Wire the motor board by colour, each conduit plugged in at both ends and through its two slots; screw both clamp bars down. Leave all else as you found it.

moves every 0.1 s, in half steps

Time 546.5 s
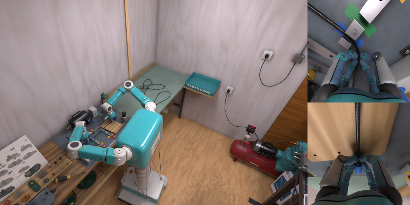C541 R408834568512597520480483596014t500490622i511500622m500517624r482500624e449754605 L356837502501600500580499440010t500512622i511500623m500489622r489500622e371769432

hold
hold
hold
hold
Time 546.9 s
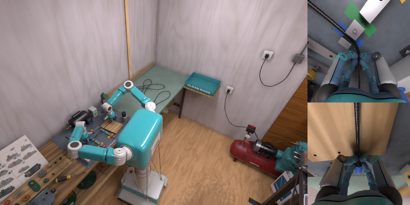C541 R408834568512597519480483596014t500490622i511500622m500517624r482500624e449754605 L356837502501600500580499440009t500512622i511500623m500489622r489500622e371769432

hold
hold
hold
hold
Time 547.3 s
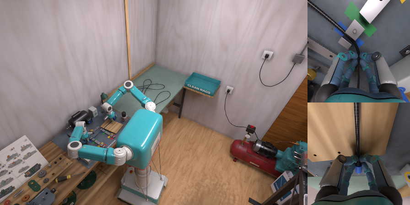C541 R408834568512597519480483596014t500490622i511500622m500517624r482500624e449754605 L356837502501600500580499440009t500512622i511500623m500489622r489500622e371769432

hold
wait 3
Lt500492496i487500493m500513493r512500493
Lt500499498i495500496m500505496r504500496
Lt500508500i507500500m500493500r493500500
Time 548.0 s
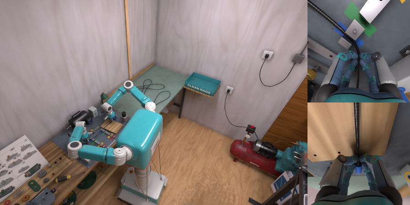C541 R408834568512597519480483596014t500490622i511500622m500517624r482500624e449754605 L356837502501600500580499440010t500512622i511500622m500489622r489500622e371769432

Lt500512501i512500501m500488501r487500501
L502498499t500513502i514500502m500486502r486500502
Li512500501r488500501
Lt500505501i510500501m500491501r491500501
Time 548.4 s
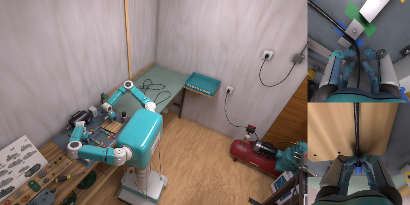C541 R408833568512597519480483596014t500490622i511500622m500517624r482500624e449754605 L356837501500600500580500440030t500523623i519500623m500480622r479500623e371769432

Li508500501r493500501
Li506500501m500494501
Lt500498499i499500499m500502499r502500499
Lt500493497i490500497m500510497r510500497
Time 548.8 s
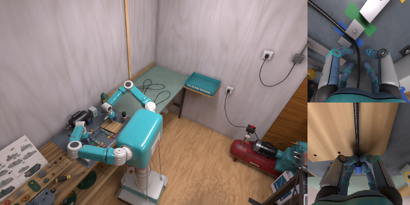C541 R408834568512597519480483596014t500490622i511500622m500517624r482500624e449754605 L356836502500600500580500440038t500526623i526500623m500474623r473500623e371769432

Lt500489495i484500494m500516494r516500494
Lt500490497i485500495m500515495r515500495
Lt500504502i504500502m500495502r496500502
hold
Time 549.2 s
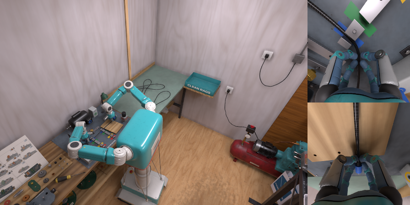C541 R408834568512597519480483596013t500490622i511500622m500517624r482500624e449754605 L356837501501600500580499440015t500516620i513500619m500488619r487500619e371769432

L502492499
L502480499i507500502m500494502
L506468500i506500502r498500501
L513462499i503500501
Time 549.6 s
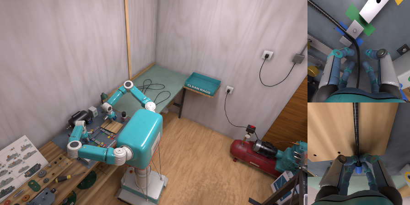C541 R408834568512597519480483596013t500490622i511500622m500517624r482500624e449754605 L356834501501600500580499440033t500523623i523500623m500477623r477500623e371767432

L520462502501502502500i501500500
R503498501 L531464511503506501500
R503496503 L541470520504516498500t500494500i493500500m500506500r507500500
R504496505 L545478535509532496500t500488500i488500500m500511500r512500500e503490518
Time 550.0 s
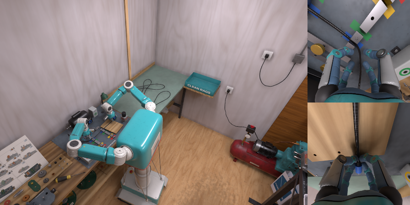C541 R408833568512597519480483596013t500490622i511500622m500517624r482500624e450754605 L362827503500600501578501437034t500524623i524500623m500476623r476500623e372764432

L549488549516546496500m500512500r512500500
R503498501 L550496557517556495500t500495499i494500499m500505499r505500499
L549502560519562494500t500496498i492500497m500507497r508500497
L545514561520562496500t500497500i496500500m500504500r504500500
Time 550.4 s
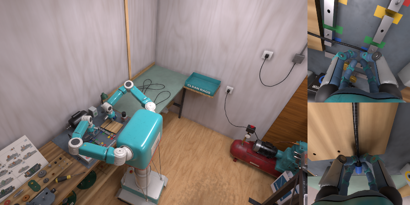C541 R408833569512597519480483596013t500490622i511500622m500517624r482500624e450754605 L373826516507599512545508411013t500513622i513500622m500487622r487500623e372766437

L537516552519550499500t500497499i495500498m500505498r506500498
L521508528511528500500t500495497i492500496m500508496r509500495
L508500508504510500500t500500501i501500501m500499501r499500501
Lt500499500i497500499m500503499r503500499
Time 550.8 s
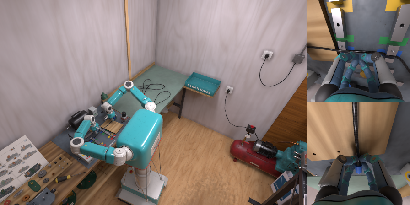C541 R408833569512597519480483596013t500490622i511500622m500517624r482500624e450754605 L378828524512598519522516404004t500509621i508500621m500492621r493500621e373770441

Li499500500m500501500r502500500
R503498501 Lt500501501i502500501m500498501r499500501
Lt500498499i497500499m500503499r504500498
Lt500501501i502500501m500499501r499500501
L502498499t500496498i495500498m500505498r506500497
L502506499t500493497i490500495m500510495r510500495
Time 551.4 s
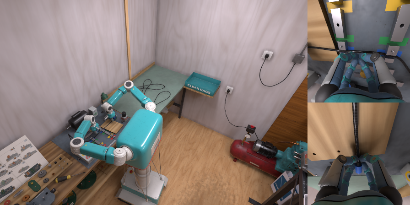C541 R408833569512597519480483596013t500490622i511500622m500517624r482500624e450754605 L378828523512597519522516404004t500509622i508500622m500491622r493500622e373770441

L504514498498500501500t500500501i501500500m500499500r499500500
L504518498i503500502m500499501r497500501
L503518501i503500502
L502516499m500500501r498500501
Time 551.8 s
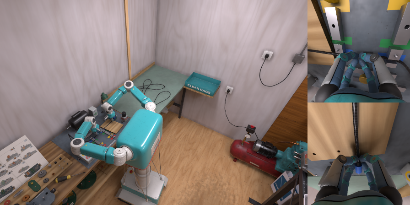C541 R408833569512597519480483596013t500491622i511500622m500517624r482500624e450754605 L379833523512598518522515404006t500510623i509500623m500490623r491500623e373773442

L502512499
L502508499
L502504499
hold
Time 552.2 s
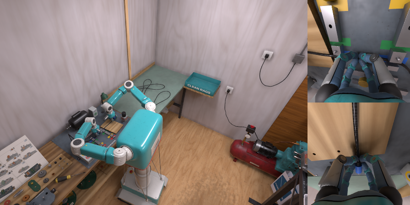C541 R408833569512597519480483596013t500491622i511500622m500517624r482500624e450754605 L379835523512598518522515404005t500509623i510500623m500490623r490500623e372774442

Lt500501500
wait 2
R486496504500482500500 L500498500
R471496508497466499500
R464496507496458500500 Lt500501501
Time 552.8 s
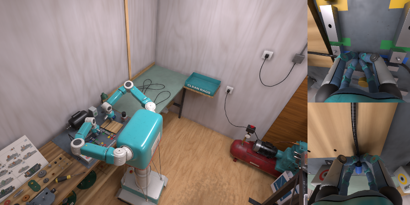C541 R405833570510597520467484593013t500491622i511500622m500517624r482500624e449755605 L378835523511598518522515404006t500510623i510500623m500490623r490500623e372774442

R462496503496456500500
R461496499497454499500 Lt500501500
R460496497497452499500e486506488
R461496495496452500500e488500488
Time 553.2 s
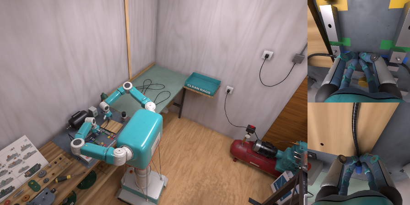C541 R396833570504598520437487577013t500491622i511500622m500517624r482500624e447757603 L378835523512598518522515404007t500511623i510500623m500490623r490500623e373774442

R462496492496452502500e489504489 Lt500499500
R463494489496452502500
R461494486496452500500
R464496481497452499500 Lt500498499
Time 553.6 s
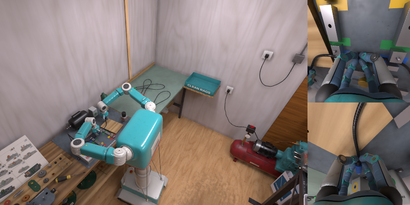C541 R387833568498599516414490549013t500491622i511500622m500517624r482500624e444759601 L378835523511598518522515404007t500511624i510500623m500490623r490500623e373774442

R465496478497452499500
R466494475496452500500
R468494475496452500500
R468494470496452500500
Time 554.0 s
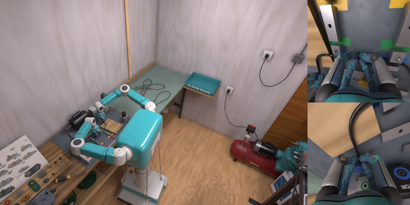C541 R379832564494599512401492515013t500491622i511500622m500517624r482500624e440762597 L378835523512598518522515404006t500510623i510500623m500490623r490500623e373774442

R468496466496452500500e480506474
R469496463498458501500
R470494459498466501500
R472494455498480501500 Lt500498500r501500500
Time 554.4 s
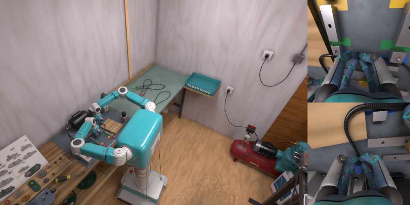C541 R371832555491599507402492483013t500491622i511500622m500517624r482500624e436763590 L378835523512598518522515404006t500510623i510500623m500490623r490500623e372774442

R474494454
R479494459500500500500
R484494468
R492496482 Lt500499499
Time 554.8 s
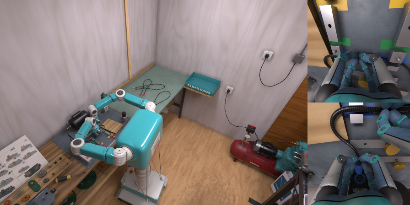C541 R366832547491599506402492480013t500491621i511500622m500517624r482500624e431765582 L378835523512598518522515404006t500509624i510500623m500490623r490500624e372774442

R498496490
hold
Lt500499499
Lr500500499
hold
R503496501
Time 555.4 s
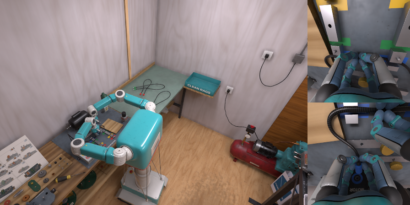C541 R365832546491599506402492480013t500491622i511500622m500517624r482500624e431765581 L378835523512598518522515404006t500510623i510500623m500490623r490500623e372774442

R499490507
R495486513497502499500
R496486510
R498492505
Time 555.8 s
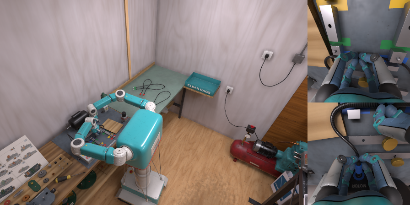C541 R365830548491599505402493481013t500491622i511500622m500517624r482500624e431765582 L378835523512598518522515404006t500510623i510500623m500490623r490500623e372774442

hold
R502496499 Lr500500501
hold
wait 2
R500496500
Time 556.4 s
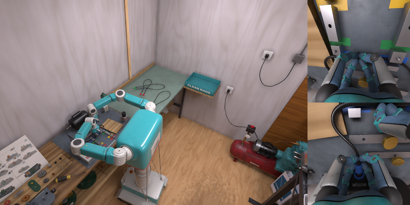C541 R364830548491599505402493481013t500491621i511500622m500517624r482500624e431765582 L378835523512598518522515404006t500510623i510500623m500490623r490500623e372774442

R496496502
R493498503
R492498506
R493496505 L502498499
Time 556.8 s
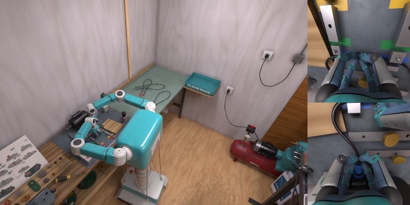C541 R363830549492600505402493481013t500491621i511500622m500517624r482500624e430766581 L378835523512598518522515404006t500510623i510500623m500490623r490500623e372774442

R492496506 Lr500500499
R489496509 Lt500499500
R487496510
R485496511
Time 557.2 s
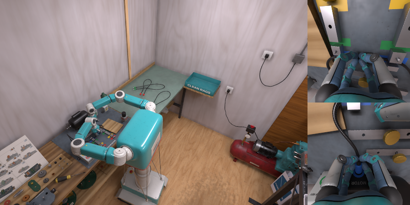C541 R362830550492600505402493481013t500491622i511500622m500517624r482500624e430767580 L379835523511598518522515404006t500509623i510500623m500490623r491500623e373774442

R484496513 Lr500500501
R484496513
hold
hold
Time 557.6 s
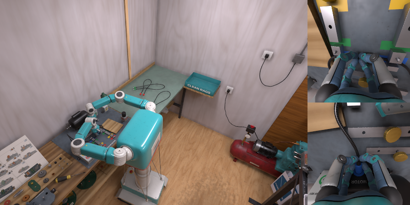C541 R361830550493600505402494481013t500491622i511500622m500517624r482500624e429767579 L379835523511598518522515404005t500509623i510500623m500490623r490500623e373774442

Lt500501500
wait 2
R492496506
Rt500518488i473500480m500466477r534500476
R493496505t500506495i487500491m500480488r521500488
Rt500492500i505500499m500498497r502500496
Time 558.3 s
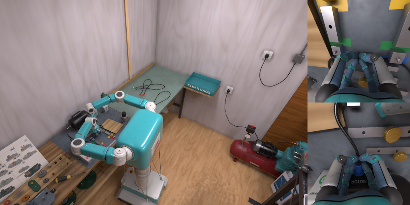C541 R361830550492600505402493481014t500490621i511500622m500518624r482500624e430767579 L379835523511598518522515404006t500510623i510500623m500490623r491500623e372774442

Rt500487501i512500501m500505499r495500498
Rt500485502i513500502m500505499r495500499
Rt500487503m500506500r496500500
Rt500490502i504500501m500506500r498500500
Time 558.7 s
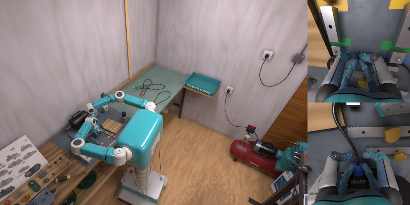C541 R361830550492600505402493481029t500477623i522500623m500520622r477500623e430767579 L379835523511598518522515404006t500510623i510500623m500490623r491500623e372774442

Rt500499501m500506501
Rt500503500m500506501
hold
hold
hold
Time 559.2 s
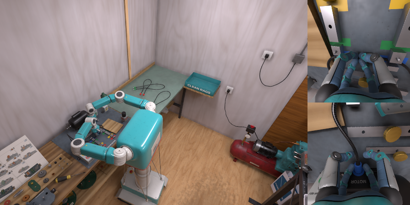C541 R361830550491599505402493481034t500477623i523500623m500524623r477500623e430767579 L379835523511598518522515404006t500510623i510500623m500490623r491500623e372774442

R498478505m500502500 L500476500
R501460502 L499454498
R511448495m500501500e506466504 L501444491500494500500
R524442490m500501500e511458511 L499442481498486501500t500504500i504500500m500496500r495500500
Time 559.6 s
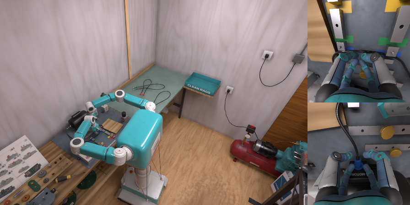C541 R361825550491599505402492481034t500477623i523500623m500525623r476500623e430763579 L378829523511598518522515404006t500510623i510500623m500490623r491500623e372770441

R539436479m500498500r501500500e516456517 L496440465496474502500t500512500i512500500m500487500r487500500
R552430474500502500500t500499500i501500500m500498500r500500501e523452523 L494438448496462500500t500513500i514500500m500486500r486500500
R562430483498510501500r500500501e531450533 L489436433496452500500i511500500r489500500
R571434498496518502500r499500500 L488434425494446502500
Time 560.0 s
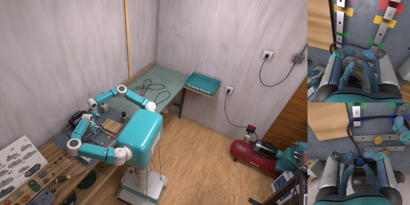C541 R371809546491599505402492485034t500477623i523500623m500524623r476500624e435752585 L376815512506598518549513414030t500522623i521500623m500479623r479500623e372760430

R576438520497528503500r500500499 L489432422494444502500e512444426
R578444537498536505500 L490432424496442502500
R580446545496540506500 L490434424498442501500
R578448547496542506500 L487434423499444503500
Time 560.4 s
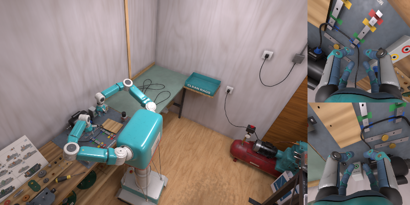C541 R388797553488599506401487510034t500476623i524500623m500524623r476500623e449743598 L373800495497599516581512442034t500523623i523500623m500476623r476500623e376749414

R578446547496542506500 L487434423499444503500
R578448547496542506500 L489434422501442502500
R578448547496542506500e584470541 L489434422502442504500
R578448547496542506500 L489432422502444506500
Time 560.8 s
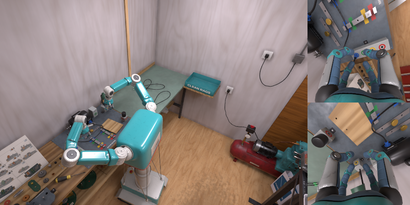C541 R405786564484598507411483541034t500476623i524500623m500524623r476500623e466736609 L370786478488598514597514482034t500523623i523500623m500476623r476500623e382742399

R580446545494540507500 L489432422504444505500e542472439
R580446547494540507500 L487434423506444504500e543476443
R578448547494542507500 L489434422506444504500
R573450550494542507500 L489438428506446504500
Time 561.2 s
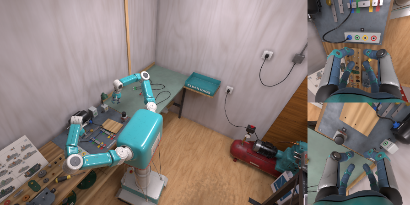C541 R420776573481598508426480564034t500476623i524500623m500524623r476500623e487733616 L368774463481597512597516519034t500523623i524500623m500476623r476500623e392738386

R553454549494542507500 L493462457503466503500
R525464550494540507500 L498486486
R479478552492540508500
R445490549494536507500
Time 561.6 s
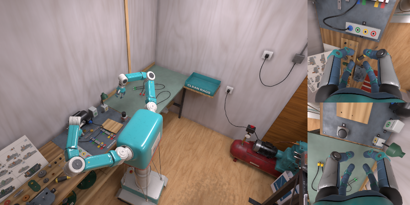C541 R427767585478597510455481587034t500476623i524500623m500524623r476500623e497734618 L366767455477597510590517539034t500523623i524500623m500476623r476500623e394737382

R456496529497522503500
R483498511499508503500
R499498503501502502500
hold
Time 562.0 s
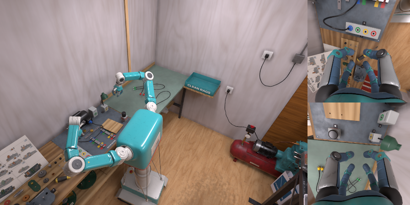C541 R421767590477597511465482592034t500476623i524500623m500524623r476500623e494735618 L366767455477597510591517539034t500523623i524500623m500476623r476500623e394737382

hold
hold
hold
R501496497 B500499502
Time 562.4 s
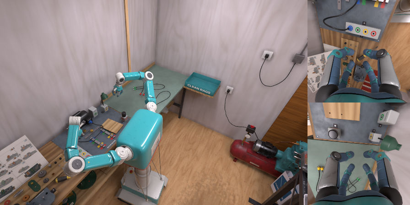C541 R421767590477597511465481592034t500476623i524500623m500524623r476500623e494735618 L366767455477597510591517539034t500523623i524500623m500476623r476500623e394737382

R501496497 B498499506
B496499514
B494500521
L505496496 B493500528
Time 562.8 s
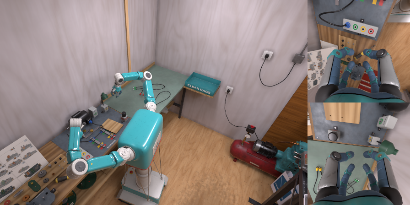C541 R418767586477597510460481590034t500476623i524500623m500524623r476500623e491735618 L370767449477597509589517543034t500523623i524500623m500476623r476500623e400737379

R501498497 B491501535
B489502541
L499498498 B488503547
B487504555
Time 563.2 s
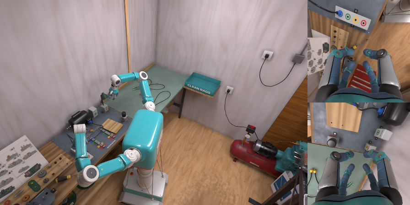C541 R411767576476597507450481584034t500476623i524500623m500524623r476500623e480735617 L380767434476597506583517553034t500523623i524500623m500476623r476500623e417737369

B485506563
R498498498 B483507571
L502498500 B482508580
L502498498 B482509591
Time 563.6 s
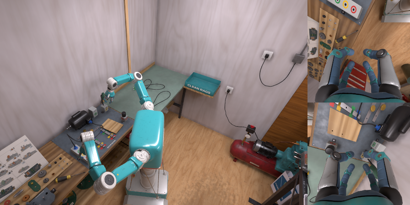C541 R406767565475597504439481577034t500476623i524500623m500524623r476500623e466734614 L394767420475597503575517564034t500523623i524500623m500476623r476500623e443737359

R500498498 L502498498 B481510601
B481512607
B481513609
L500498500 B481515611
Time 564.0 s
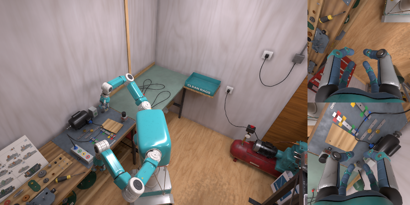C541 R398767540475597497421481559034t500476623i524500623m500524623r476500623e447734605 L423767397475597496556517581034t500523623i524500623m500476623r476500623e480737352

B481517613
R500498498 B481518613
B480520612
B480522609
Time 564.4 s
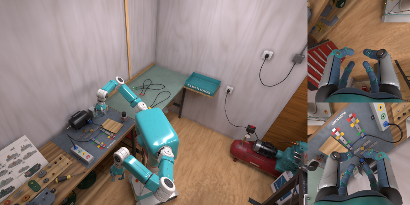C541 R394767515476597491409481537034t500476623i524500623m500524623r476500623e426734590 L455767383477597490535517592034t500523623i524500623m500476623r476500623e521737353

B480524607
B481526604
B481528603
B482529599
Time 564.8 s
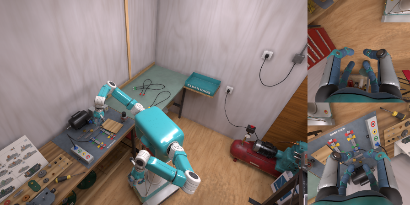C541 R396767492479597486403481516034t500476623i524500623m500524623r476500623e410734572 L485767377480597486513517598034t500523623i524500623m500476623r476500623e557737362

B482531594
B483533589
B484535584
B485537578
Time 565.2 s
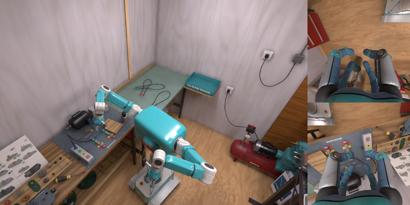C541 R401767475482597483402481500034t500476623i524500623m500524623r476500623e401734555 L508767376483597482496517598034t500523623i524500623m500476623r476500623e583737376

B486538572
B487539565
B489541556
R498498501 L499498498 B491542546
